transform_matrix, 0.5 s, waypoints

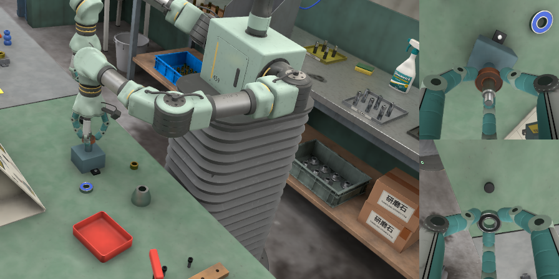R 442 -295 177, 0 0 -100, 81 -58 0, 26, tips 0 -20 147, 19 10 146, -18 10 146. L 513 -73 100, 0 0 -100, 50 87 0, 34, tips 0 25 146, 22 -13 147, -22 -12 147. Base. Camera 942 969 874, -54 -64 -54, -82 55 18
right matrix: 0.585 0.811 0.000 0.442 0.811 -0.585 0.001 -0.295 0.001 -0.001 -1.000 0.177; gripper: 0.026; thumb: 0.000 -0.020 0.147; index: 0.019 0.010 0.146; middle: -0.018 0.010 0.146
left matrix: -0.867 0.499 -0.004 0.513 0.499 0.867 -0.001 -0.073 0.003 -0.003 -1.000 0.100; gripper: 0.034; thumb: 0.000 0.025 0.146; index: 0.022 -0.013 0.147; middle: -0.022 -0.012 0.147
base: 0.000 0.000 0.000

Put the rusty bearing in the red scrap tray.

right matrix: 0.585 0.811 0.000 0.442 0.811 -0.585 0.002 -0.296 0.002 -0.001 -1.000 0.177; gripper: 0.012; thumb: 0.000 0.001 0.136; index: -0.004 -0.004 0.132; middle: 0.006 -0.006 0.131
left matrix: -0.864 0.504 -0.003 0.513 0.504 0.864 -0.002 -0.073 0.001 -0.003 -1.000 0.124; gripper: 0.016; thumb: 0.000 0.002 0.136; index: -0.004 0.003 0.131; middle: 0.005 0.003 0.131
